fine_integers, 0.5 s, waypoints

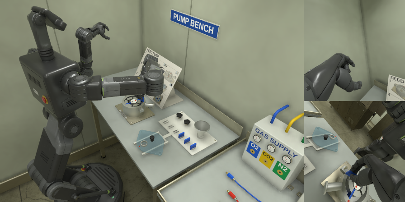R 386 -221 146, -1 0 -100, -100 -6 0, 3, tips 15 38 124, 23 56 125, 7 56 125, -10 42 56, -22 41 51. L 469 159 428, 76 0 -65, -50 -64 -59, 34, tips 15 -13 124, 15 -81 126, 6 -43 74, -10 -41 66, -21 -39 60. Base. Camera -375 -1004 910, 60 55 -59, 68 -74 0
38611,-22100,14611,22832,-21558,-90,296,1506,3846,12388,2342,5635,12532,685,5650,12503,-985,4204,5616,-2187,4146,5138,46865,15904,42834,-23206,10881,-10758,3383,1518,-1310,12431,1543,-8059,12550,595,-4326,7427,-983,-4055,6627,-2148,-3897,5959,0,0,0

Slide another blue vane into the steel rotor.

38444,-19380,12743,24865,-19239,-80,0,1710,5470,11808,2201,4836,12255,557,4900,12188,-996,4182,5646,-2115,4064,5224,46868,15962,42857,-23208,10884,-10766,3342,1534,-1316,12433,1547,-8055,12549,584,-4337,7417,-987,-4058,6576,-2109,-3946,5922,-10,-16,-1
